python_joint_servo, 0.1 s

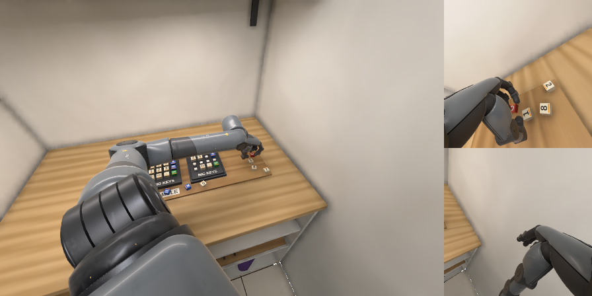R joints 95 68 -53 136 85 -98 89, 450 -54 408, 0 1 -100, 100 -1 0, 96, tips 17 -13 122, 29 106 123, 6 107 125, -18 107 121. L joints 8 67 -19 102 55 -50 17, 576 413 46, 0 1 -100, -99 14 0, 14, tips 17 -25 107, 26 -68 109, 6 -44 75, -13 -40 67. Torso joints 665. Base. Head 50 42. Camera 104 64 607, 48 57 -67, 76 -65 0
right.servo_j([1.656, 1.186, -0.925, 2.369, 1.488, -1.712, 1.549])
right.gripper.move(0.096)
right.move_thumb(0.017, -0.013, 0.122)
right.move_index(0.029, 0.106, 0.123)
right.move_middle(0.006, 0.107, 0.125)
right.move_ring(-0.018, 0.107, 0.121)
left.servo_j([0.134, 1.161, -0.325, 1.785, 0.953, -0.868, 0.294])
left.gripper.move(0.014)
left.move_thumb(0.017, -0.025, 0.107)
left.move_index(0.026, -0.068, 0.109)
left.move_middle(0.006, -0.044, 0.075)
left.move_ring(-0.013, -0.040, 0.067)
torso.move(0.665)
base.move(0.000, 0.000, 0.000)
head.move(0.868, 0.730)

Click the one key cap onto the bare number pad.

left.servo_j([0.136, 1.155, -0.331, 1.779, 0.950, -0.863, 0.288])
left.gripper.move(0.015)
left.move_thumb(0.017, -0.025, 0.108)
left.move_middle(0.006, -0.044, 0.074)
left.move_ring(-0.013, -0.040, 0.066)
